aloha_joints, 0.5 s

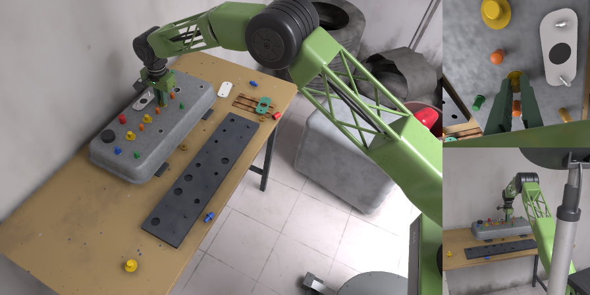R joints 15 58 63 0 59 -96, 1056 -260 91, 1 0 -100, 99 -15 1, 13. Torso joints 624. Camera 537 497 933, 23 -59 -77, -93 -36 0
[0.256, 1.012, 1.101, 0.004, 1.023, -1.683, 0.13, 0.624]

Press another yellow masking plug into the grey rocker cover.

[0.255, 1.024, 1.105, 0.005, 1.009, -1.683, 0.00, 0.623]
